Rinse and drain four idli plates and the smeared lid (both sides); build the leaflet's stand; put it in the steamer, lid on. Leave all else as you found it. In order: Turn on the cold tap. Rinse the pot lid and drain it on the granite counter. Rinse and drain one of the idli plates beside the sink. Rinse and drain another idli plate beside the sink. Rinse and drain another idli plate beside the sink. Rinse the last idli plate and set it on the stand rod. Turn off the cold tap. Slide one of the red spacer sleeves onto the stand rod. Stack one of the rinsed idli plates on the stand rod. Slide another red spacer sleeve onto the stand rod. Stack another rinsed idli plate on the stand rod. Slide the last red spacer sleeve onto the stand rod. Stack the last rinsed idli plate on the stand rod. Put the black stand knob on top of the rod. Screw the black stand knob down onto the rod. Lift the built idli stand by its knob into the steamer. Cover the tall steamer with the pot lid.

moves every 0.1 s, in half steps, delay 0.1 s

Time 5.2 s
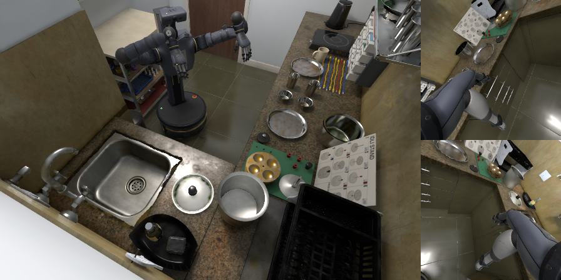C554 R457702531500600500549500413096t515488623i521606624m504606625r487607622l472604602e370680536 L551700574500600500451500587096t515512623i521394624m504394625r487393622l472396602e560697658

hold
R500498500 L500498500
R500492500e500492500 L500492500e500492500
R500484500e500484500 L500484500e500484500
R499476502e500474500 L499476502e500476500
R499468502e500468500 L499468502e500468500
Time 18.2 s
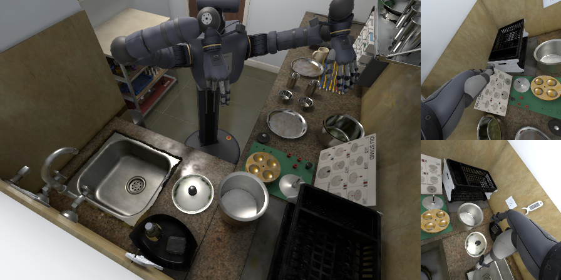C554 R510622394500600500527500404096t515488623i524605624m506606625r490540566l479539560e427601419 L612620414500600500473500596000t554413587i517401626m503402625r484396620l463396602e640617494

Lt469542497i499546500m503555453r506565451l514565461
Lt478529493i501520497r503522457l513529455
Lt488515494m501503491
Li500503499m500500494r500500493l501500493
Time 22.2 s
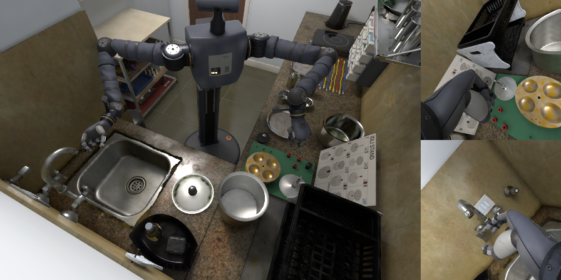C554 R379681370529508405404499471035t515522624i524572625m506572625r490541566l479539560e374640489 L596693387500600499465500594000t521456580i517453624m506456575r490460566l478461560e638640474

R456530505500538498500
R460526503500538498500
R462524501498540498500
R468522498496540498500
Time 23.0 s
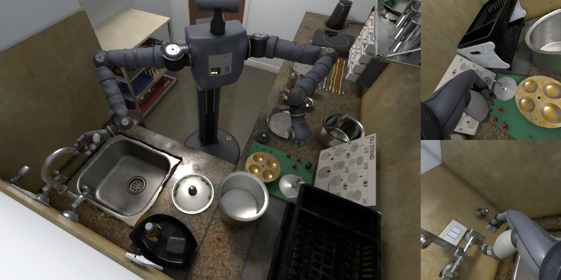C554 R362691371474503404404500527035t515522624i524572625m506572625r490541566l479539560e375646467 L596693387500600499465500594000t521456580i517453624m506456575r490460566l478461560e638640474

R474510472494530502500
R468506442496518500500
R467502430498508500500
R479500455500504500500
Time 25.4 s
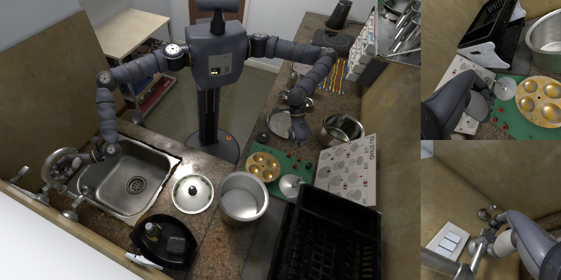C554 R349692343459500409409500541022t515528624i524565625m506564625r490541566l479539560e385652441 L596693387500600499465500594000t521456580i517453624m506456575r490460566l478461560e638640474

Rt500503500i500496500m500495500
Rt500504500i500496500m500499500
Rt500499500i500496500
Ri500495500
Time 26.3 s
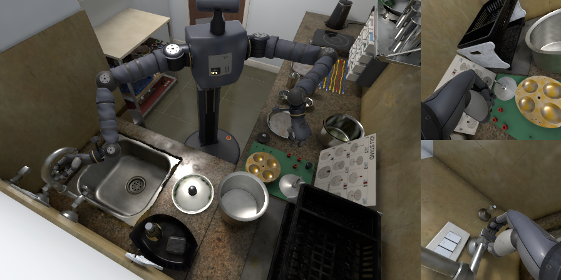C554 R349692343460500409409500540015t516531624i523560625m506562625r490541564l479539557e385652441 L596693387500600499465500594000t521456580i517453624m506456575r490460566l478461560e638640474

Rm500488495r500500497l501500497
Rl500500498
Rr500500497l500500498
R500500502500500498500
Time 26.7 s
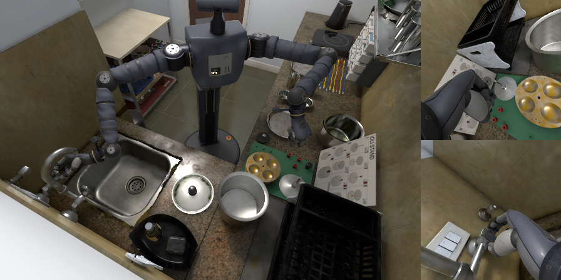C554 R349692343460500409409500540015t516531624i523559625m507561625r491540560l479539554e385652441 L596693387500600499465500594000t521456580i517453624m506456575r490460566l478461560e638640474

R500500502493500486500r499500497l500501498
R500500502488500473500
R498500502485500465500
R498502502485500465500i499492497r500501498l500501499
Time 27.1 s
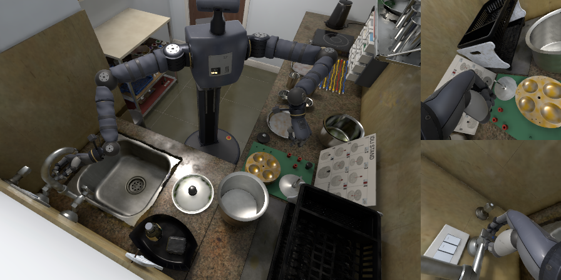C554 R349692343460500409410518540015t514530624i523559625m507562626r490540558l479540552e383651443 L596693387500600499465500594000t521456580i517453624m506456575r490460566l478461560e638640474

R498502502483500465500
R498502502483500465500
R498502502485500465500
R498500502485500465500t503521493r500502499l500501499
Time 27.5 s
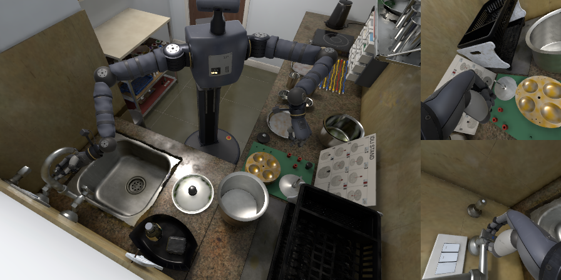C554 R348692344460500409418545536015t514530624i523559625m507562626r490541557l478541551e381650447 L596693387500600499465500594000t521456580i517453624m506456575r490460566l478461560e638640474

R498500502485500465500
R498502502483500465500
R498502502483500465500
R498502502485500465500
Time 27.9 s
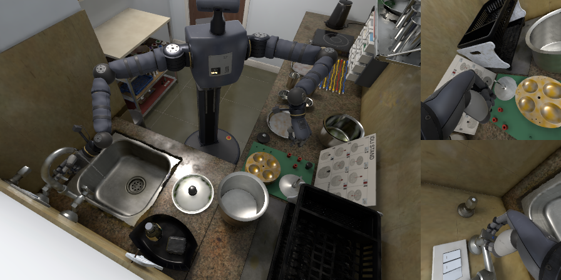C554 R348692344459499409433568529015t514530624i523559625m507562626r490543556l478542551e380649451 L596693387500600499465500594000t521456580i517453624m506456575r490460566l478461560e638640474

R498500502485498465500
R498502502485498465500
R498502502483500465500
R498502502483500465500t505521493i499493498
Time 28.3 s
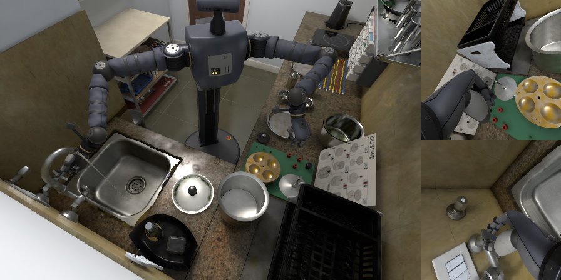C554 R348693344460500408453586520015t514530624i523558625m507562626r490543556l478542551e378648455 L596693387500600499465500594000t521456580i517453624m506456575r490460566l478461560e638640474

R498500502485500465500
R498500502488500467500
R498500502490500479500
hold
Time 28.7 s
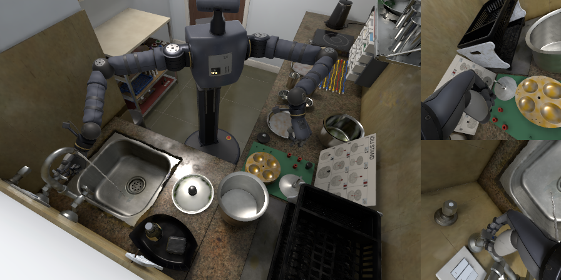C554 R348693344460500408473596512015t514531624i523558625m507562626r490543556l478542551e377647458 L596693387500600499465500594000t521456580i517453624m506456575r490460566l478461560e638640474

hold
Rt504516495i499495498m499490496
Rt501505499i500498500m500496499
Rt500499500i500501500m500501500
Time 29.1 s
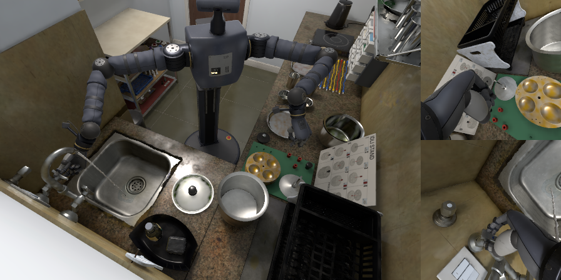C554 R348693344460500408473596511015t514530624i523559625m507562626r490543556l478542551e377647459 L596693387500600499465500594000t521456580i517453624m506456575r490460566l478461560e638640474

Rt500498500i500502500m500502500
Rt500497500i500503500m500503500
Rt500496500i500504500m500504500
Rt501489500i500514500m500511499r500498504l500498503
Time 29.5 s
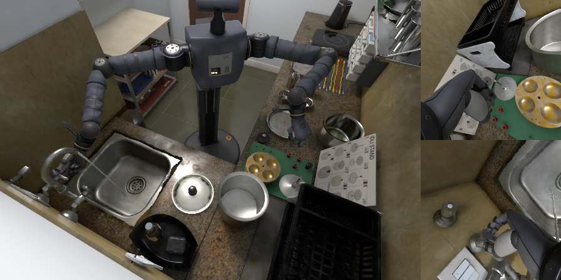C554 R347693344460500408473596511022t513527624i524562625m507566626r490543556l478542551e377647459 L596693387500600499465500594000t521456580i517453624m506456575r490460566l478461560e638640474

Rt501482500i500521500m500518499r500499504
Rt501485500i500519500m499516499r500498507l501498506
Rl501500504
Rr500500504l501500502
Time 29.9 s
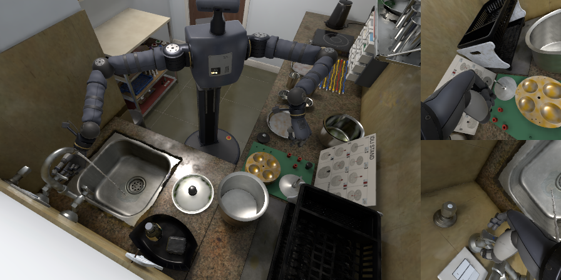C554 R347693344460500408473596511058t514510624i524583625m506583625r490541562l478540556e377647459 L596693387500600499465500594000t521456580i517453624m506456575r490460566l478461560e638640474

Rr500500502l500500502
Rr500500502
hold
Rr500500502l500500501
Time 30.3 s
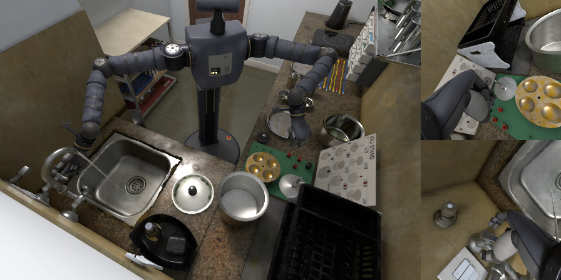C554 R348693344460500408473596511060t514509624i524584625m506584625r490541565l478540558e377647459 L596693387500600499465500594000t521456580i517453624m506456575r490460566l478461560e638640474

hold
Rl501500501
hold
R502500504
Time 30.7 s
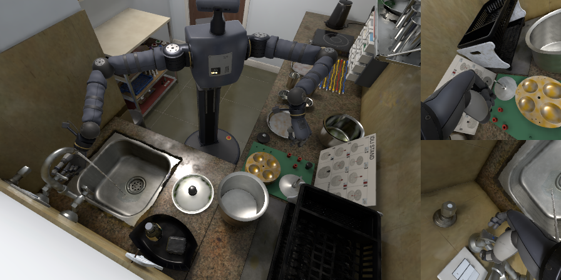C554 R348693344460500408473596511060t514509624i524584625m506584625r490541566l479540559e377647459 L596693387500600499465500594000t521456580i517453624m506456575r490460566l478461560e638640474

R512500525l500499501
R522500549
R528498560500502498500
R530498560500504494500e490502553
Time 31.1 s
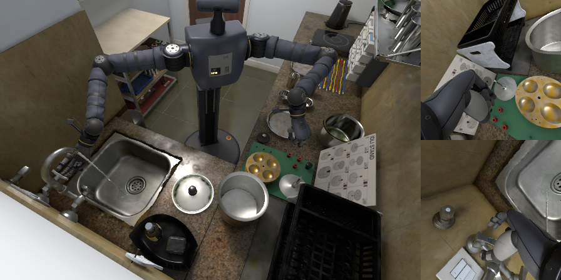C554 R352693352459500409474596512060t514509624i524584625m506584625r490541566l479539560e375646466 L596693387500600499465500594000t521456580i517453624m506456575r490460566l478461560e638640474

R536502554499510486500e493506545 Le500504498
R539504547499514480500
R543504543498518474500
R545506541500520472500
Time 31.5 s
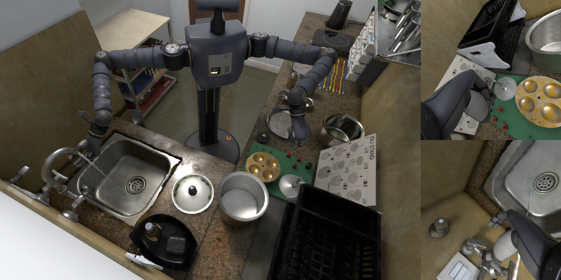C554 R359694363451505413488599513060t514509624i524584625m506584625r490541566l479539560e374647474 L596693387500600500465500594000t521456580i517453624m506456575r490460566l478461560e638640474

R549504537498522470500
R550506533498522468500
R554506530498522468500
R558506526496522470500
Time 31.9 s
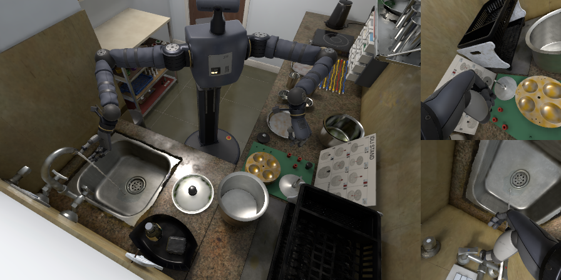C554 R370696371440517422513599511060t514509624i524584625m506584625r490541566l479539560e374647476 L596693387500600499465500594000t521456580i517453624m506456575r490460566l478461560e638640474

R562508520496522470500e501508492
R563508516496520468500e501508488
R567506509496520468500e503506480
R571508505496522470500
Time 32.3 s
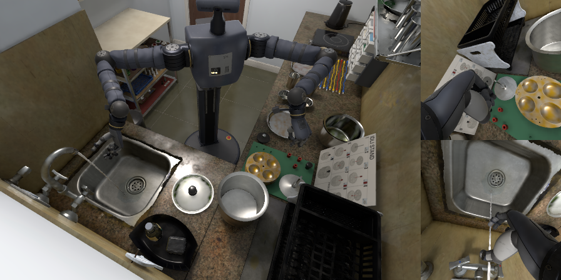C554 R383698375434529431536593504060t515509624i524584625m506584625r490541566l479539560e374648474 L596693387500600499465500594000t521456580i517453624m506456575r490460566l478461560e638641474

R576508499496522470500
R580508494496522470500
R582508490496522470500
R583508488496522470500
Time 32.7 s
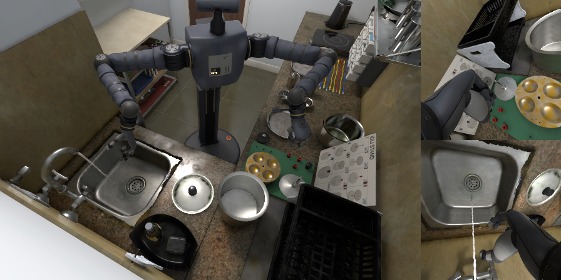C554 R400700375431542441556583493060t515509624i524584625m506584625r490541566l479539560e376648464 L596693387500600499465500594000t521456580i517453624m506456575r490460566l478461560e638641474

R585506484496524470500
R587506480494524470500
R587506478494524470500
R585506478496524470500
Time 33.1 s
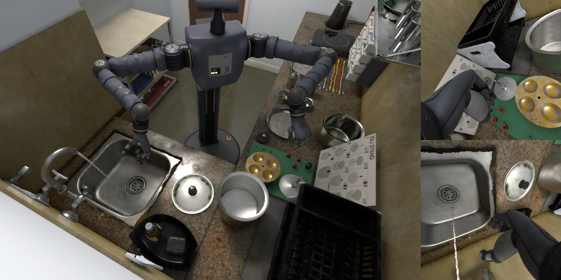C554 R419702371432555451570569479060t515509624i524584625m506584625r490541566l479539560e380647451 L596693387500600499465500594000t521456580i517453624m506456575r490460566l478461560e638641474

R583504478496524472500e528492440
R579504476496526472500e530488442 Le500496502
R577504477496526472500
R575502477496526472500
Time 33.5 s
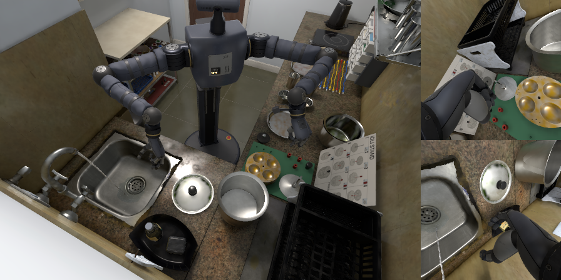C554 R436703366436567462577553464060t515509624i524584625m506584625r490541566l479539560e386645438 L596693387500600499465500594000t521456580i517453624m506456575r490460566l478461560e638640474

R571504479496526472500
R565506481498526472500
R559506482498528474500
R557506482498528474500
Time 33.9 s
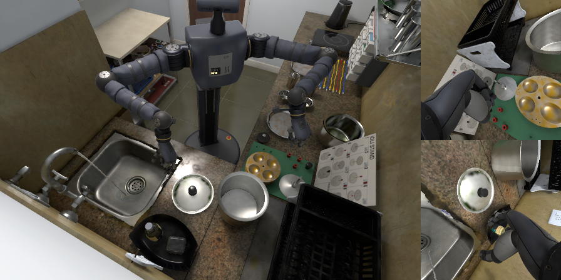C554 R450705362444579473577536447060t515509624i524584625m506584625r490541566l479539560e392645429 L596693387500600499465500594000t521456580i517453624m506456575r490460566l478461560e638640474

R553508484500526474500
R551510484500526474500
R545512485500528474500
R543514485500528474500
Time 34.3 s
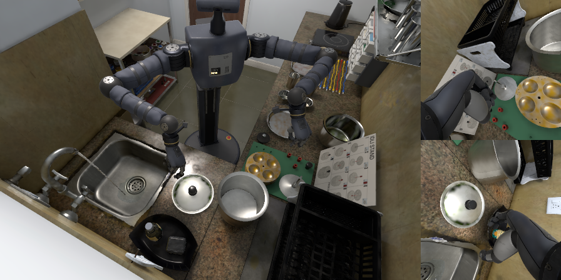C554 R462708359456588484570523432060t515509624i524584625m506584625r490541566l479539560e398647423 L596693387500600499465500594000t521456580i517453624m506456575r490460566l478461560e638640474

R541514485502526472500e517502483
R537516485502526474500e517504485
R535516485502526474500
R535520487502526472500
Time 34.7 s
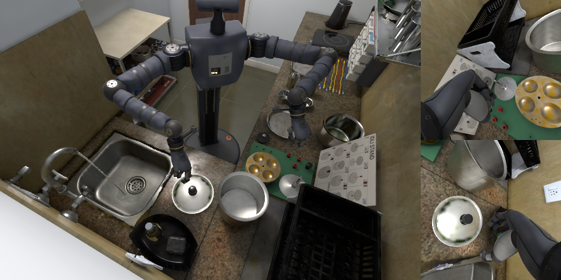C554 R471711356472596492558511420060t515509624i524584625m506584625r490541566l479539560e402648420 L596693387500600499465500594000t521456580i517453624m506456575r490460566l478461560e638640474

R533522488502526472500
R529522488504526472500
R529524488504524474500
R527532488502522476500
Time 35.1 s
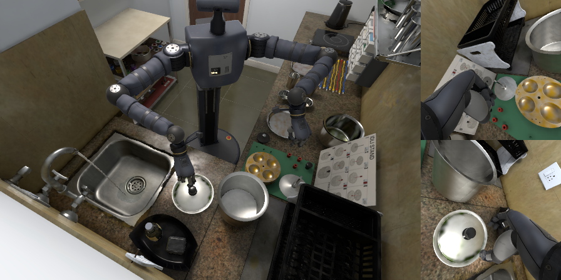C554 R478716354491600499543503410060t515509624i524584625m506584625r490541566l479539560e404653418 L596693387500600499465500594000t521456580i517453624m506456575r490460566l478461560e638640474

R519554491501516482500
R510572495501508490500
R504554500
R500520500
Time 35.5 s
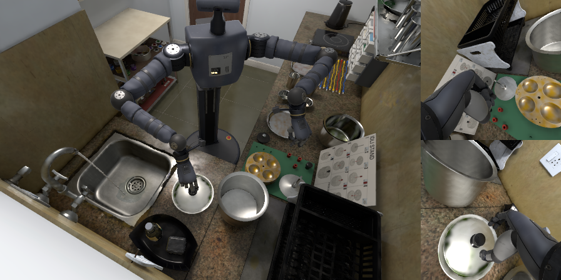C554 R482728353500600501537501407060t515509624i524584625m506584625r490541566l479539560e406659417 L596693387500600499465500594000t521456580i517453624m506456575r490460566l478461560e638640474

hold
hold
hold
R500526500
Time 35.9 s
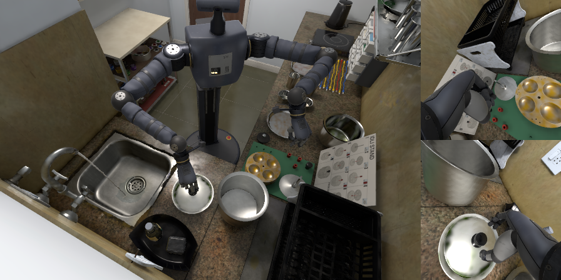C554 R482728353500600500537500407060t515509624i524584625m506584625r490541566l479539560e406659417 L596693387500600499465500594000t521456580i517453624m506456575r490460566l478461560e638640474

R500552498e508516497
R500556500500502500500e512518495
R502544500
R500538500
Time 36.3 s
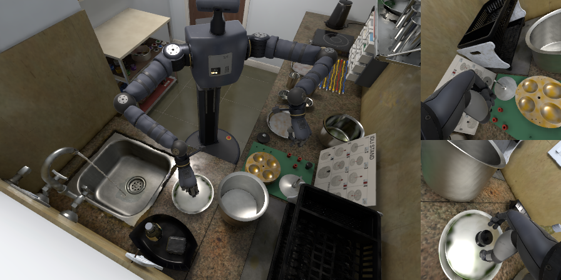C554 R482739352500600500536500407060t515509624i524584625m506584625r490541566l479539560e409663416 L596693387500600499465500594000t521456580i517453624m506456575r490460566l478461560e638640474

R500534502
R500520500
hold
hold
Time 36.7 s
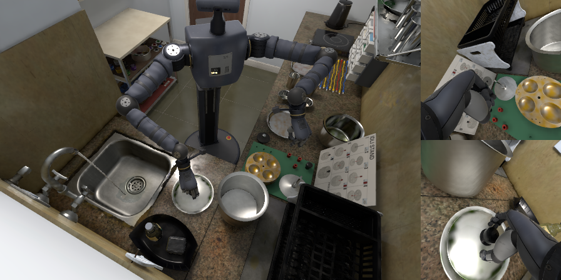C554 R482743352500600500536500407060t515509624i524584625m506584625r490541566l479539560e410665416 L596693387500600499465500594000t521456580i517453624m506456575r490460566l478461560e638640474

hold
Rt500505500i500495500m500495500
hold
Rt500505500i500495500
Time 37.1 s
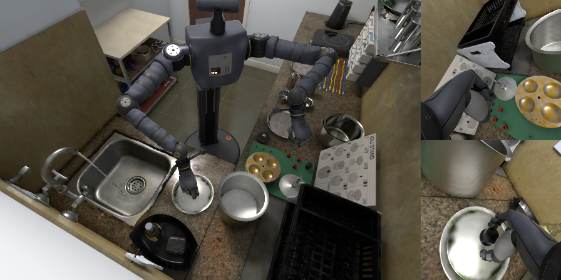C554 R482743352500600500536500407054t515512624i524580625m506581625r490541566l479539560e410665416 L596693387500600499465500594000t521456580i517453624m506456575r490460566l478461560e638640474

Rt500504500i500495500m500495500
Rt500504500i500495500
Rt500504500i500495500m500496500
Rt500504500i500495500m500501500
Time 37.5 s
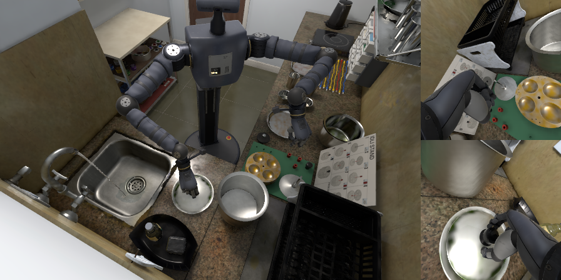C554 R482743352500600500536500407044t515517624i524575625m506577625r490541566l479539560e410665416 L596693387500600499465500594000t521456580i517453624m506456575r490460566l478461560e638640474

Rt500504500i500495500
Rt500504500i500498500
Rt500504500i500501500
Rt500504500
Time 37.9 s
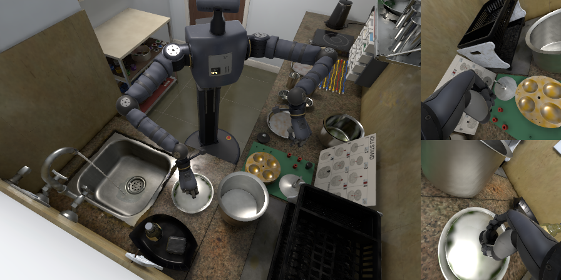C554 R482743352500600500536500407039t515521624i524572625m506578625r490541566l479539560e410665416 L596693387500600499465500594000t521456580i517453624m506456575r490460566l478461560e638640474

Rt500504500
Rt500504500
Ri500498500m500499500
R500500500t501511497i499493499m500494499r500500498l500501498
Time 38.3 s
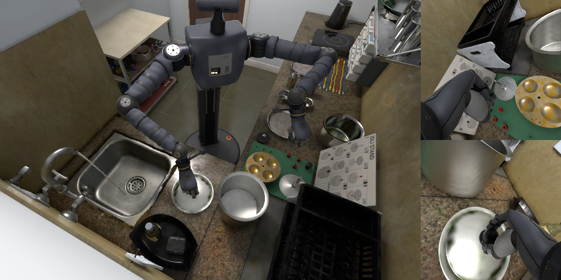C554 R482743352500600500536500407037t515524625i524573625m506578625r490541566l479539560e410665416 L596693387500600499465500594000t521456580i517453624m506456575r490460566l478461560e638640474

Rt502521493i499488497m500489497r500500497l501500497
Rt502523492i499488497m500489497l501500497
Rt502523493i499486497m500489498r500500497l501501497
Rt502523493m500489498r500500497l501500497
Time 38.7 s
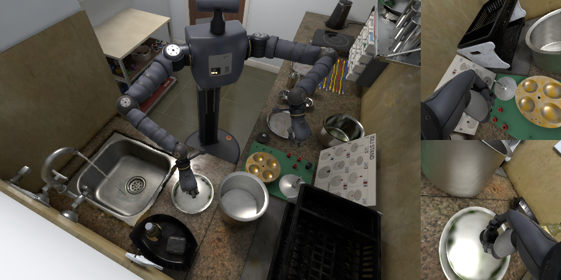C554 R482743352500600500536500407031t515527624i524571625m506575624r490541563l479539556e410665416 L596693387500600499465500594000t521456580i517453624m506456575r490460566l478461560e638640474

Ri498486497l500500498
Rr500500497l500500498
hold
Rr500500497l500501498
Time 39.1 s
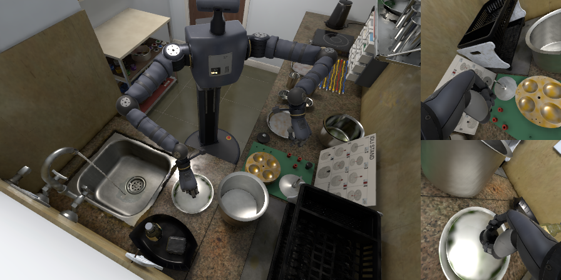C554 R482743352500600500536500407031t515527624i524571625m506575625r491540560l479540554e410665416 L596693387500600499465500594000t521456580i517453624m506456575r490460566l478461560e638640474

hold
hold
Rt503524492m500489497r499501498l500501499
R500490500t503525492l500501499
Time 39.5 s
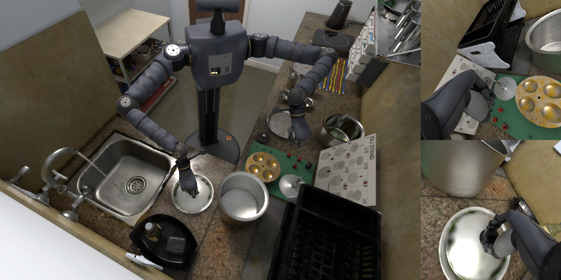C554 R482743352500600500536500407031t515527624i524571625m506575625r490541558l479541552e410665416 L596693387500600499465500594000t521456580i517453624m506456575r490460566l478461560e638640474

R500470500i498486496l500501499
R500454500t503526491r500501499
R500450502i498485496m499488496r500502499
R500460502
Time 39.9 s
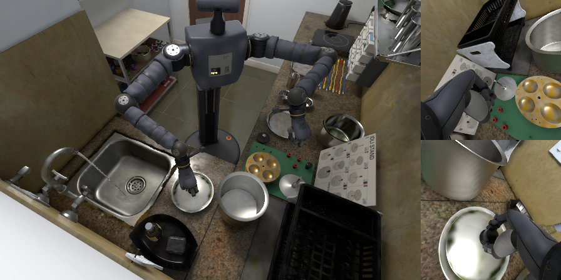C554 R482736352500600500536500407031t515527624i524571625m506575625r490542556l478542551e408662417 L596693387500600499465500594000t521456580i517453624m506456575r490460566l478461560e638640474

hold
R502494500
hold
hold
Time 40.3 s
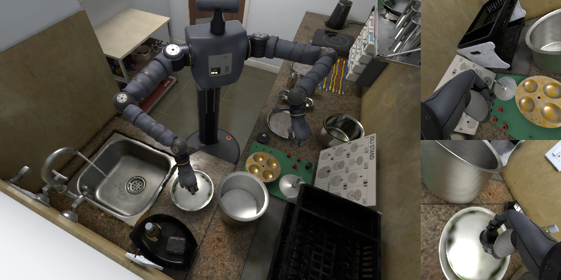C554 R482733352500600500536500407031t515527624i524571625m506574625r490543556l478542551e407661417 L596693387500600499465500594000t521456580i517453624m506456575r490460566l478461560e638640474

hold
R466484528494488506500
R432470555489474515500e433466551
R414464566489470521500
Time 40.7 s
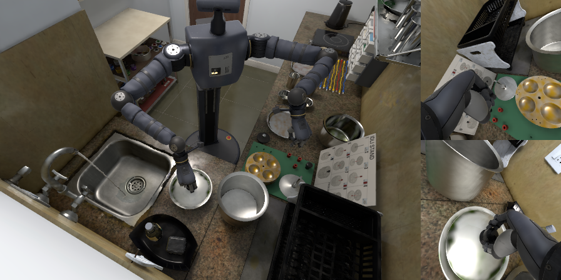C554 R475731358495600496544499410031t515527624i524571625m506574625r490543556l478542551e400658422 L596693387499600500465500594000t521456580i517453624m506456575r490460566l478461560e638640474

R416466566492470523500
R418472562492470523500
R424478556494470525500
R425482551496470526500
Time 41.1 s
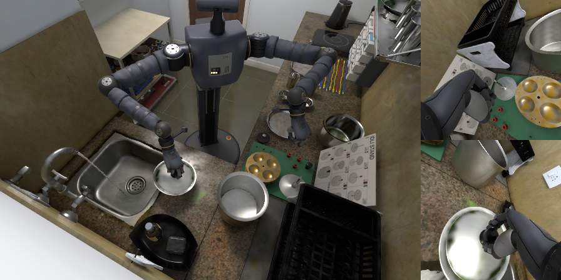C554 R457724370480597487563502422031t515527624i524571625m506574625r490543556l478542551e387652437 L596693387500600499465500594000t521456580i517453624m506456575r490460566l478461560e638640474

R427484547498470526500
R431488545498472526500
R435492543498472526500
R437494539500472528500
